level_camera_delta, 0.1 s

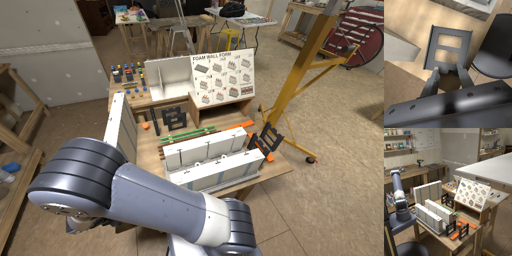R -282 714 195, 21 91 36, 86 0 -51, 40. Base. Head -20 47. Camera 821, 0 73 68, 100 0 0

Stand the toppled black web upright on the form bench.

R504510495505516497500 B500500500
